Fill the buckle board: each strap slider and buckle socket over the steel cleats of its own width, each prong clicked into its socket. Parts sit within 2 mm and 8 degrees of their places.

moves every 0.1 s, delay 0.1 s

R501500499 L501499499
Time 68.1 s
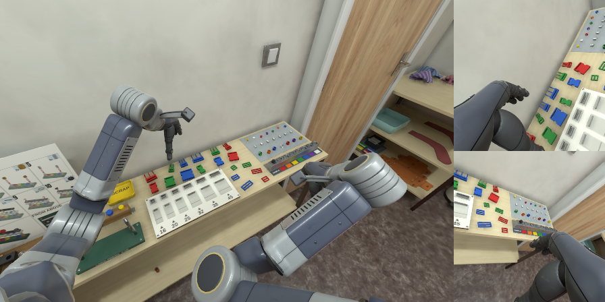C545 R554615325500600500505500600096t515488623i521606624m504606625r487607622l472604602e498602270 L457605365500600500495500400096t515512623i521394624m504394625r487393622l472396602e416605295

R501499499
R500497501501500501500
R499494505503500502500e503501503
R498491509505501503500e505504504
R496487512506501504500e507504506
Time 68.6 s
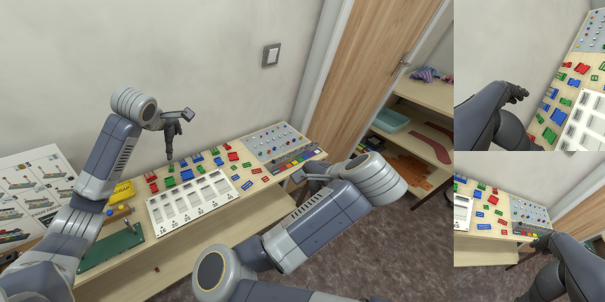C545 R554614326499600502505498600096t515488623i521606624m504606625r487607622l472604602e498602271 L457605365500600500495500400096t515512623i521394624m504394625r487393622l472396602e416605295

R494483515508501505500e508504507
R493479518509500506500e510505509
R491476518510499507500e513505511
R495474515510497503500e514505512
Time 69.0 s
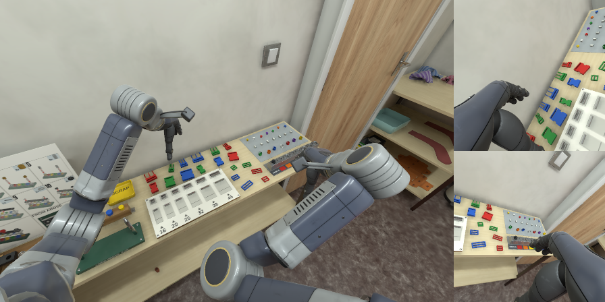C545 R551606334492599513507488599096t515488623i521606624m504606625r487607622l472604602e502604274 L457605365500600500495500400096t515512623i521394624m504394625r487393622l472396602e416605295

R501472510510494496500e515504513
R505471507510492490500e516504514
R506470505511491487500e518504514
R505469504511490486500e521504515
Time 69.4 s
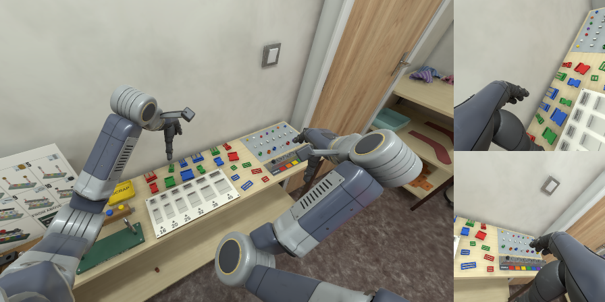C545 R550594340495596527498473596096t515488623i521606624m504606625r487607622l472604602e508606279 L457605365500600500495500400096t515512623i521394624m504394625r487393622l472396602e416605295

R504469503510489484500e523504515
R503471501509488482500e525504515
R501473500509488480500e527505514
R500475498508488478500e529505513
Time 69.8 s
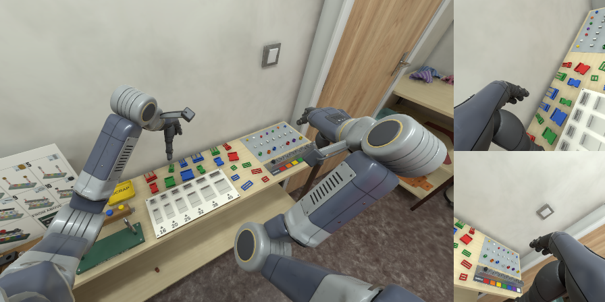C545 R552581342512590542473463589096t515488623i521606624m504606625r487607622l472604602e518607286 L457605365500600500495500400096t515512623i521394624m504394625r487393622l472396602e416605295

R498478497507487477500e531504511
R497482496506486475500e532504510
R496487495504486474500e534505508
R495492494502486473500e535504506
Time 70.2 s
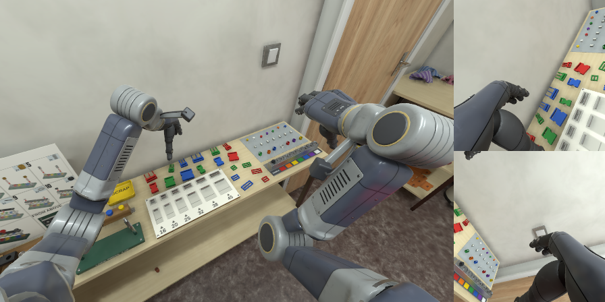C545 R552570342534576555444469577096t515488623i521606624m504606625r487607622l472604602e532609291 L457605365500600500495500400096t515512623i521394624m504394625r487393622l472396602e416605295

R489500497500485477500e537505503
R479508504498484490500e539507499
R477511510495487504500e540506497
R490508510495492507500e542501497
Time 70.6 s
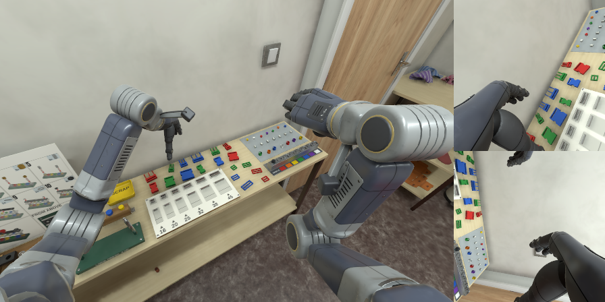C545 R545570343540565565420490559096t515488623i521606624m504606625r487607622l472604602e553612293 L457605365500600500495500400096t515512623i521394624m504394625r487393622l472396602e416605295

R506505507497496503500e545498496
R514505505497497501500e546497494
R516509503495497501500e545496490
R517513500493498501500e543496487
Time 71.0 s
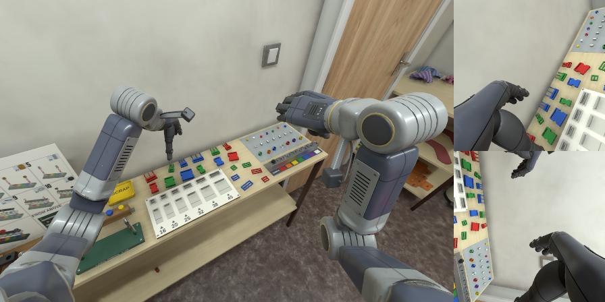C545 R546573346533570563417490555096t515488623i521606624m504606625r487607622l472604602e567611291 L457605365500600500495500400096t515512623i521394624m504394625r487393622l472396602e416605295

R517516498492499502500e542495483
R518519496491500503500e540495480
R520521493490501503500e537495477
R521522491489502504500e534495475
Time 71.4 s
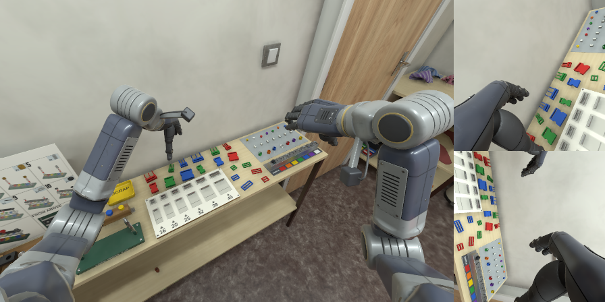C545 R554581346531578555416495554096t515488623i521606624m504606625r487607622l472604602e586609284 L456605365500600500495500400096t515512623i521394624m504394625r487393622l472396602e416605295

R520522489488503506500e531495474
R520523487488503507500e528495473
R519522486488504507500e525495472
R518521485488505507500e522495472
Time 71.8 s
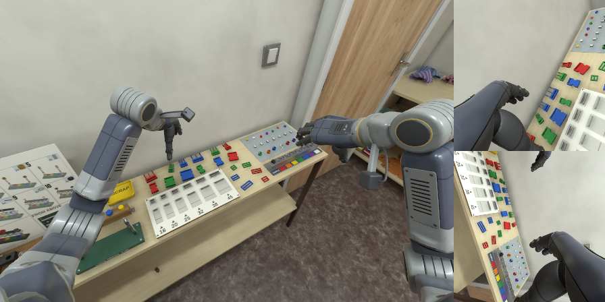C545 R563592341525589539418498558096t515488623i521606624m504606625r487607622l472604602e600606272 L456605365500600500495500400096t515512623i521394624m504394625r487393622l472396602e416605295

R517520484489505507500e519495473
R516518483489505508500e516496473
R514516483490505508500e513495475
R512514484491505508500e511496477
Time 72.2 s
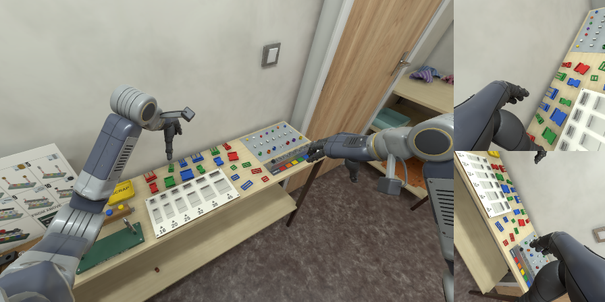C545 R570601333517596521423500564096t515488623i521606624m504606625r487607622l472604602e608604259 L456605365500600500495500400096t515512623i521394624m504394625r487393622l472396602e416605295

R510512485492506507500e509496479
R509511486493505506500e507496482
R507509488494504506500e505497484
R506507490495504505500e504497487
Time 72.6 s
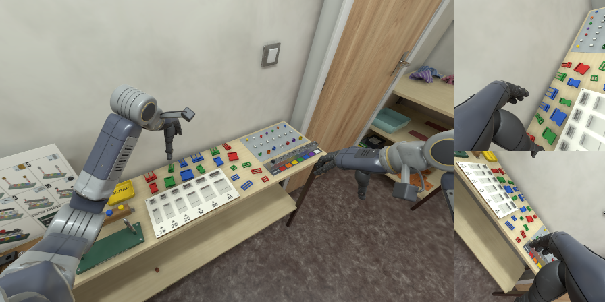C545 R575608327507599507429500570096t515488623i521606624m504606625r487607622l472604602e612603249 L456605365500600500495500400096t515512623i521394624m504394625r487393622l472396602e416605295

R505505491496503504500e503497490
R503503493497502503500e502498493
R501502496498502502500e501499497
R501501498
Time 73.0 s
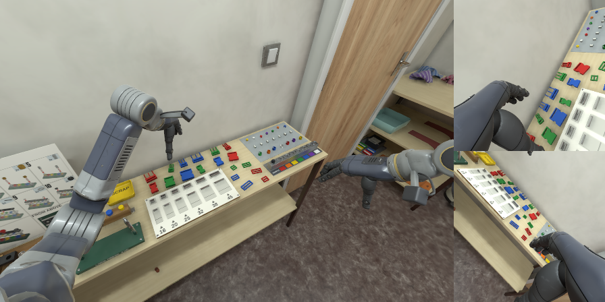C545 R577610323500600501432500573096t515488623i521606624m504606625r487607622l472604602e614602244 L456605365500600500495500400096t515512623i521394624m504394625r487393622l472396602e416605295

hold
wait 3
R499499498
R498498498
hold
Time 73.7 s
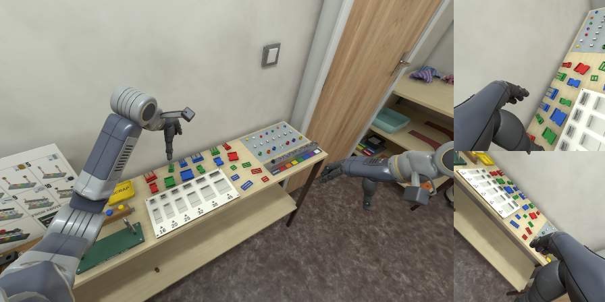C545 R577611322500600500433500574096t515488623i521606624m504606625r487607622l472604602e614602243 L456605365500600500495500400096t515512623i521394624m504394625r487393622l472396602e416605295

hold
hold
L495495495500501500500
L490490491500503500500
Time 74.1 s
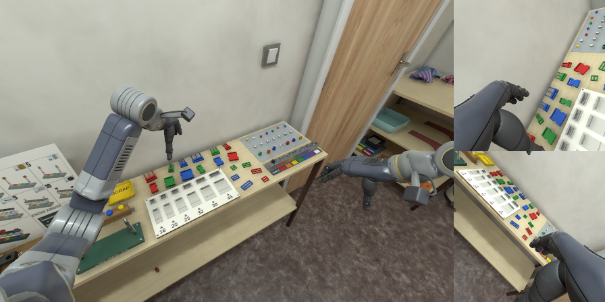C545 R577610322500600500433500574096t515488623i521606624m504606625r487607622l472604602e614602243 L456605365500600500494500400096t515512623i521394624m504394625r487393622l472396602e416605295

L484487485500505500500
L478488479500508500500
L470492474500510500500
L466497470500511500500
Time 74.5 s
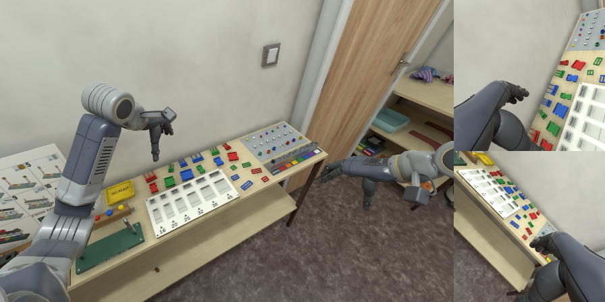C545 R577610322500600500433500574096t515488623i521606624m504606625r487607622l472604602e614602243 L448600358500600500485500401096t515512623i521394624m504394625r487393622l472396602e411605293

L464499469500512500500
L464500468500512500500e481508472
L464500468500512500500e474502467
L464502468500512500500e469496462
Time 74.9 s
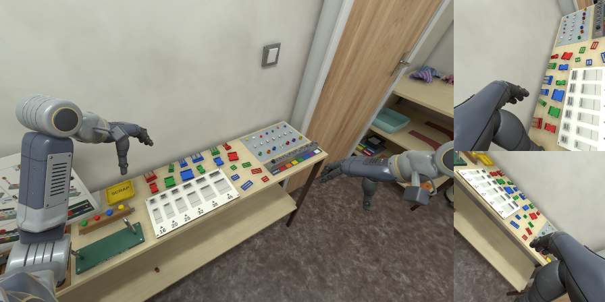C545 R577610322500600500433500574096t515488623i521606624m504606625r487607622l472604602e614602244 L433600345500600501467501405096t515512623i521394624m504394625r487393622l472396602e403610281

L465506469499511500500e470494456
L467511470499511500500e476495455
L472514475500510500500e489503463
L478516480500507499500e500509474
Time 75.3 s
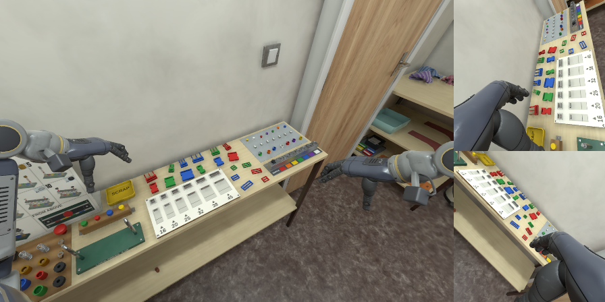C545 R577610322500600500433500574096t515488623i521606624m504606625r487607622l472604602e614602244 L418604332499600501451500413096t515512623i521394624m504394625r487393622l472396602e391608262

L485514487499504500500
R501500499 L491511492499503500500
L496506495
hold
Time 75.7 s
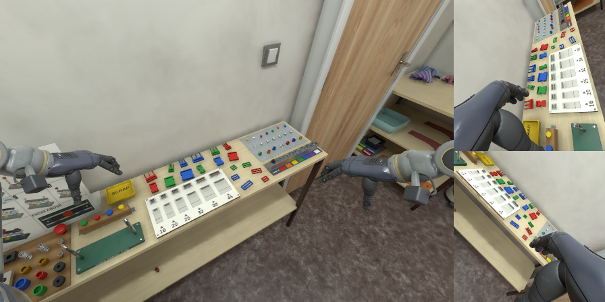C545 R577610322500600500433500574096t515488623i521606624m504606625r487607622l472604602e614602244 L412609327500600500445500416096t515512623i521394624m504394625r487393622l472396602e392612253

L500499499
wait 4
L500499498
hold
hold
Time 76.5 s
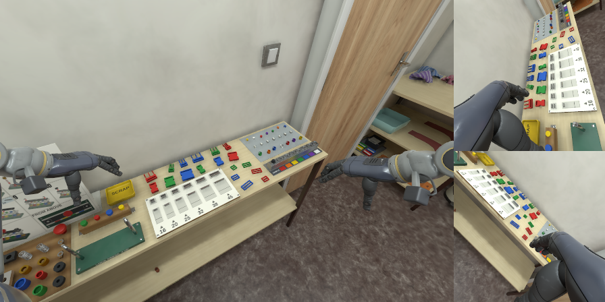C545 R577610322500600500433500574096t515488623i521606624m504606625r487607622l472604602e614602244 L412609327500600500446500416096t515512623i521394624m504394625r487393622l472396602e392612253

hold
B501499503
B505497513
B511495527
B517493541
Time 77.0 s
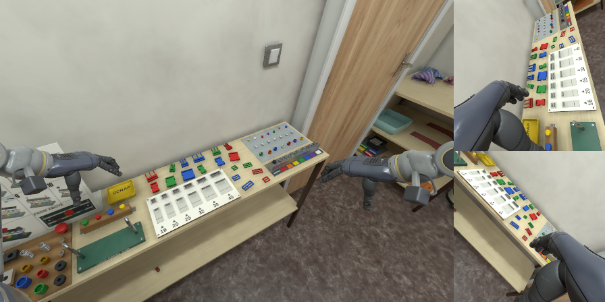C545 R577610323500600500433500574096t515488623i521606624m504606625r487607622l472604602e614602244 L412609327500600500446500416096t515512623i521394624m504394625r487393622l472396602e392612254

B522490552
B526488561
B528488568
B529488572
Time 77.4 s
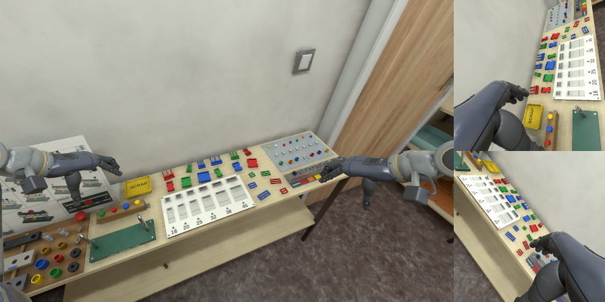C545 R577610323500600500433500574096t515488623i521606624m504606625r487607622l472604602e614602244 L412609327500600500446500416096t515512623i521394624m504394625r487393622l472396602e392612253

B529488572
B529488569
B527489564
B523490557
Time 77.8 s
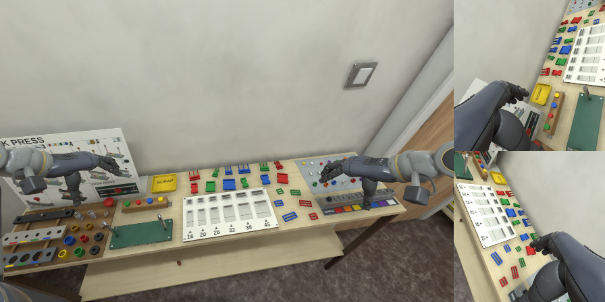C545 R577610322500600500433500574096t515488623i521606624m504606625r487607622l472604602e614602244 L412609327500600500446500416096t515512623i521394624m504394625r487393622l472396602e392612253

B518491546
B513493534
B508496520
hold
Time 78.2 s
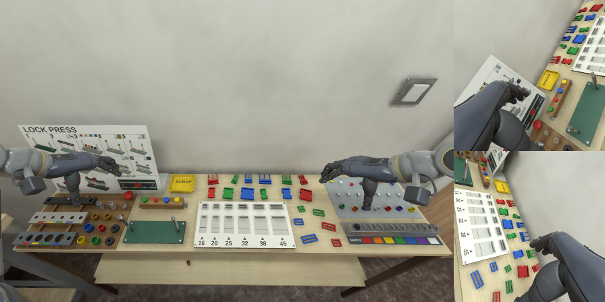C545 R577610322500600500433500574096t515488623i521606624m504606625r487607622l472604602e614602243 L412609326500600500446500416096t515512623i521394624m504394625r487393622l472396602e392612252

hold
B500500500
Rm500497500
Ri498500500m500480498r500487501l500497502
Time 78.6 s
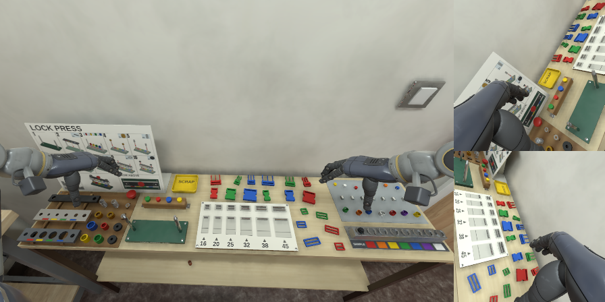C545 R577610322500600500433500574096t515488623i521606624m504606625r487607622l472604602e614602244 L412609327500600500446500416096t515512623i521394624m504394625r487393622l472396602e392612253

Ri496500500m500453483r500460494l502476507
Ri495500500m502445459r502439468l506444494
Rm503461454r503450451l507440465
Ri498500500m502485468r502476457l504463454
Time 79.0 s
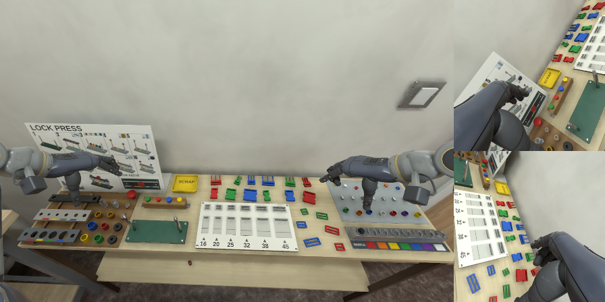C545 R577610322500600500433500574079t515488623i517606624m504559607r487564613l474575609e614602244 L412609327500600500446500416096t515512623i521394624m504394625r487393622l472396602e392612253

Rr501495479l501491465
Rm500500496
Rt500501500i500498500r500501494l501501495
R501500503500498500500t500510501i500490501r500501495
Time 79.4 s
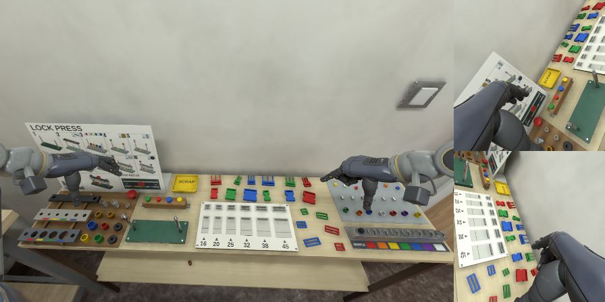C545 R577610322500600500433500574072t515488623i515605624m506544575r490539571l478539562e614602244 L412609327500600500446500416096t515512623i521394624m504394625r487393622l472396602e392612253

R501500509500496500500t500513501i500487501
R502503517500493500500t500515501i500485501
R503508525500490500500t500513500i500486500
R504517531500487500500t500503500i500497500
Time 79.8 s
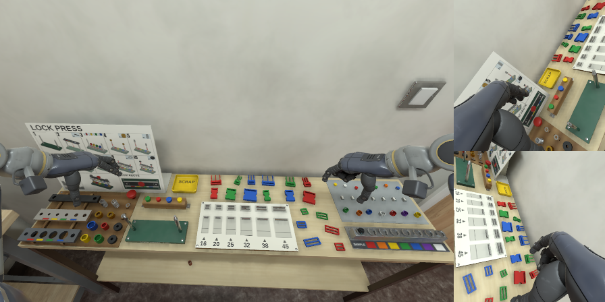C545 R577611327500600500429500570052t515501624i516591625m506544574r490540566l479539560e614600248 L412609327500600500446500416096t515512623i521394624m504394625r487393622l472396602e392612253

R505526535501486500500t501519499i501482499m500500498r500500498l500500499
R505534534501486500500t500505500i500497500m500499500r500500499l500500499e493498526
R504539530501487500500t501518498i501483498m500500499r500500499e491499525
R504542526501489499500t499496500i499505500m500500501r500500501l500500501e489502523
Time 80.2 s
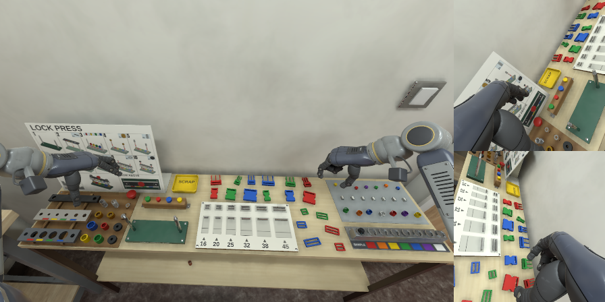C545 R579622342500600500416500554029t516516624i516576625m506544573r490540565l479539559e612599260 L412609327500600500446500416096t515512623i521394624m504394625r487393622l472396602e392612253

R504544523501491499500e487503522
R503546520501492500500t499492501i499509501e485505522
R502547518501492500500e484504522
R502543514501494500500
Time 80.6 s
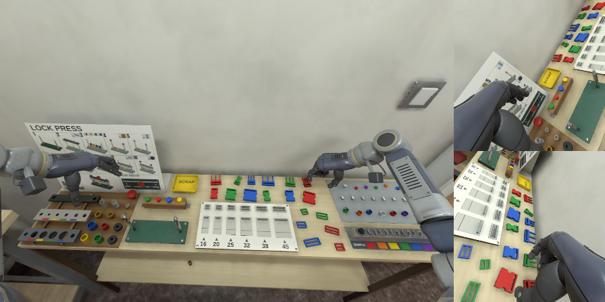C545 R581645354500600500408500539035t515513624i515581625m506544574r490540566l479539560e605600272 L412609327500600500446500416096t515512623i521394624m504394625r487393622l472396602e392612253

R502535509500496499500
R502526505500498499500
R501517502501499500500
R500509500
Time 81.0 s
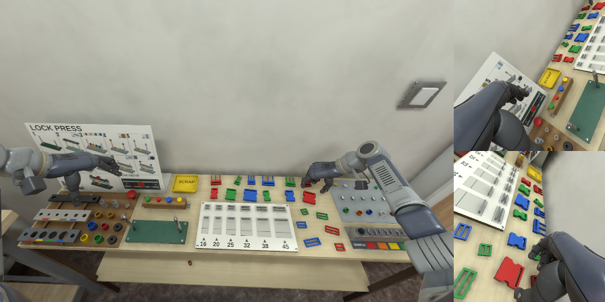C545 R582658358500600499406500534035t515512625i515581626m506544574r490540566l479539560e601601277 L412609326500600500446500416096t515512623i521394624m504394625r487393622l472396602e392612253

hold
hold
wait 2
R501499499
R501499500
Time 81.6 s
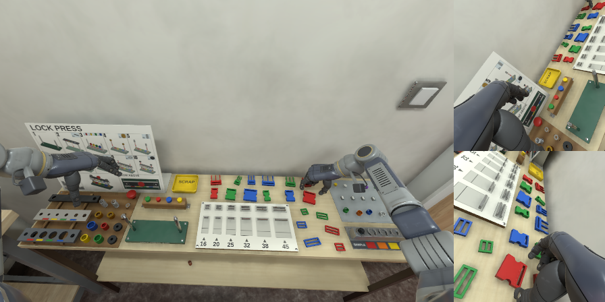C545 R582661358500600500406500533035t515512625i515581626m506544574r490540566l479539560e600602277 L412609326500600500446500416096t515512623i521394624m504394625r487393622l472396602e392612253

hold
hold
R500504498
R500508498
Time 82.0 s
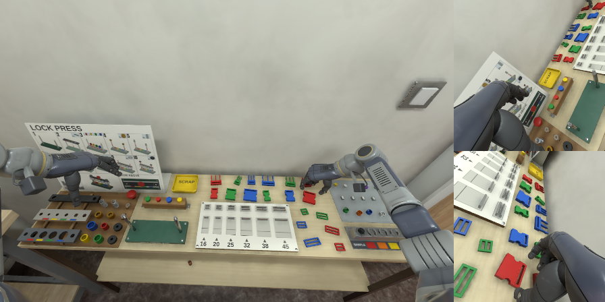C545 R582661358500600500406500533035t515512625i515581626m506544574r490540566l479539560e600602277 L412609326500600500446500416096t515512623i521394624m504394625r487393622l472396602e392612253

R500510499
R500509499
R500507499
R500504499
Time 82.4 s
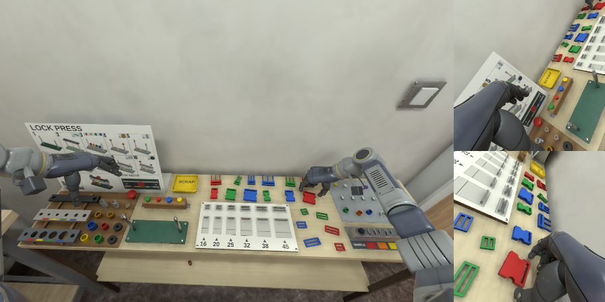C545 R582665358500600500406500533035t515512625i515581626m506544574r490540566l479539560e598603278 L412609326500600500446500416096t515512623i521394624m504394625r487393622l472396602e392612253

R500502499
R500500499500499500500
hold
hold
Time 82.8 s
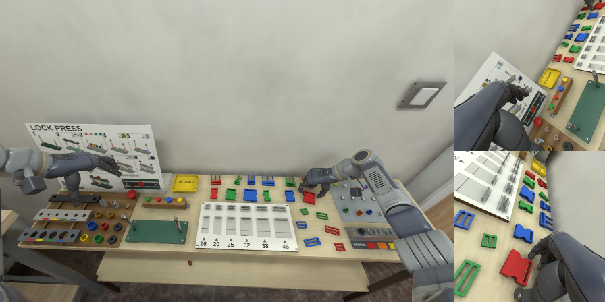C545 R582666358500600500406500533035t515512625i515581626m506544574r490540566l479539560e598603278 L412609326500600500446500416096t515512623i521394624m504394625r487393622l472396602e392612253

Rt500505500i500496500
Rt500506500i500495500
Rt500506500i500495500
Rt500504500i500495500
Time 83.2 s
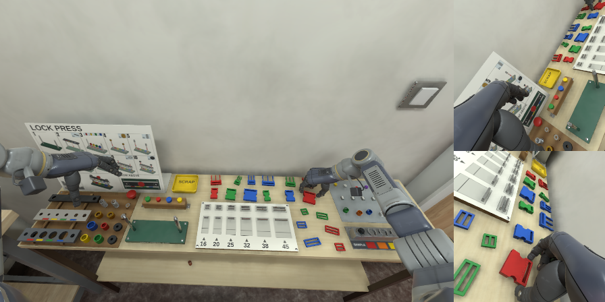C545 R582666358500600500405500532029t515516625i515577626m506544574r490540566l479539560e598603279 L412609326500600500446500416096t515512623i521394624m504394625r487393622l472396602e392612253

Rt500504500i500495500
Rt500504499i500495499r500500499l500500499
Rt501510498i501491498m500500497r500500497l500500497
Rt501515497i501486497l501500497
Rm500500497r500500497
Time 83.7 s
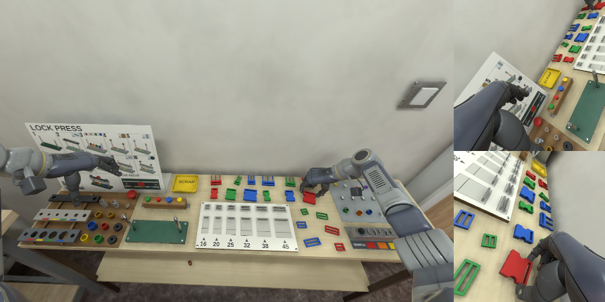C545 R582666358500600500405500533026t515519624i515575625m506544572r490540564l479539557e598603279 L412609326500600500446500416096t515512623i521394624m504394625r487393622l472396602e392612253

R500496499t501515497i502485497m500500497r500500497l501501498
R499492498m500500497l501501498
R496486497m500500497r500500497l500500498
R492482494500499500500m500500497r500500497l500500498e507497494
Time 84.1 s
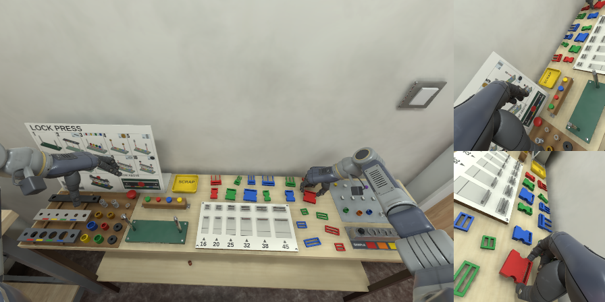C545 R582664358500600500405500532025t515519624i515575625m506544569r490540561l479540555e598603278 L412609326500600500446500416096t515512623i521394624m504394625r487393622l472396602e392612253

R482479488500497500500
R471480483500495500500m500500497r500501497l500501498
R464485479500494500500
R461489478500493500500m500500497l500501498
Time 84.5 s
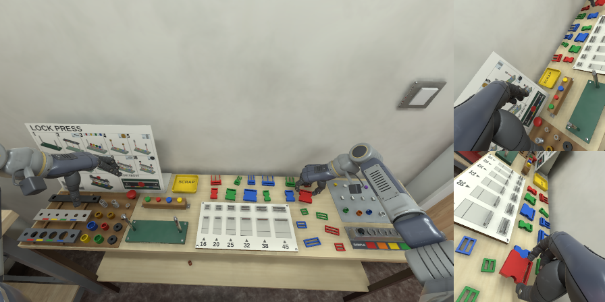C545 R572656353500600500404500527025t515519624i515575625m506544565r490541558l479540553e601604273 L412609326500600500446500416096t515512623i521394624m504394625r487393622l472396602e392612253

R460494477499493500500e498509492
R460498477499493500500m500501498r500501499l500501499e497508493
R459500476500493501500e495509494
R459500476500493501500
